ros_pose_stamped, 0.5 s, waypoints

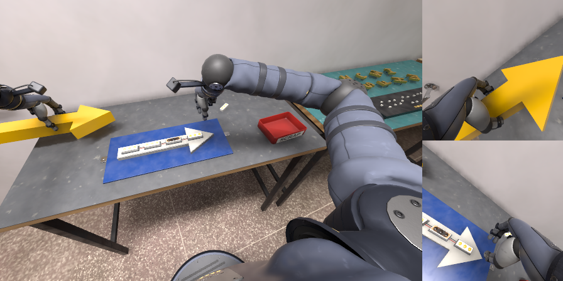R 546 -191 132, 0 -1 -100, 99 -14 0, 25, tips 15 27 124, 24 67 126, 6 66 125, -10 40 67, -21 39 60. L 758 302 101, 0 0 -100, -99 15 0, 49, tips 15 -14 124, 23 -78 125, 6 -78 125, -10 -42 56, -22 -42 51. Camera 123 -31 497, 60 -27 -75, -41 -91 0
right_pose: {position: {x: 0.5461, y: -0.1905, z: 0.1325}, orientation: {x: 0.756, y: 0.655, z: -0.002, w: 0.002}}
right_gripper: {position: 0.0249}
right_thumb: {thumb_x: 0.0151, thumb_y: 0.0268, thumb_z: 0.1245}
right_index: {index_x: 0.0237, index_y: 0.0672, index_z: 0.1255}
right_middle: {middle_x: 0.0059, middle_y: 0.0663, middle_z: 0.1254}
right_ring: {ring_x: -0.0098, ring_y: 0.0401, ring_z: 0.0666}
right_little: {little_x: -0.0209, little_y: 0.0388, little_z: 0.0598}
left_pose: {position: {x: 0.7577, y: 0.3016, z: 0.1009}, orientation: {x: -0.653, y: 0.757, z: 0.001, w: 0.000}}
left_gripper: {position: 0.0494}
left_thumb: {thumb_x: 0.0151, thumb_y: -0.0135, thumb_z: 0.1245}
left_index: {index_x: 0.0231, index_y: -0.0780, index_z: 0.1254}
left_middle: {middle_x: 0.0060, middle_y: -0.0780, middle_z: 0.1251}
left_ring: {ring_x: -0.0104, ring_y: -0.0423, ring_z: 0.0560}
left_little: {little_x: -0.0220, little_y: -0.0418, little_z: 0.0509}

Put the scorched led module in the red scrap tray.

right_pose: {position: {x: 0.5622, y: -0.0781, z: 0.0701}, orientation: {x: 0.755, y: 0.655, z: 0.016, w: 0.022}}
right_gripper: {position: 0.0246}
right_thumb: {thumb_x: 0.0152, thumb_y: 0.0270, thumb_z: 0.1245}
right_index: {index_x: 0.0236, index_y: 0.0667, index_z: 0.1247}
right_middle: {middle_x: 0.0059, middle_y: 0.0665, middle_z: 0.1255}
right_ring: {ring_x: -0.0099, ring_y: 0.0402, ring_z: 0.0667}
right_little: {little_x: -0.0206, little_y: 0.0388, little_z: 0.0598}
left_pose: {position: {x: 0.7568, y: 0.3015, z: 0.1005}, orientation: {x: -0.653, y: 0.757, z: 0.001, w: 0.000}}
left_gripper: {position: 0.0350}
left_thumb: {thumb_x: 0.0191, thumb_y: -0.0572, thumb_z: 0.1103}
left_index: {index_x: 0.0213, index_y: -0.0552, index_z: 0.1204}
left_middle: {middle_x: 0.0051, middle_y: -0.0562, middle_z: 0.1180}
left_ring: {ring_x: -0.0106, ring_y: -0.0425, ring_z: 0.0557}
left_little: {little_x: -0.0213, little_y: -0.0410, little_z: 0.0515}
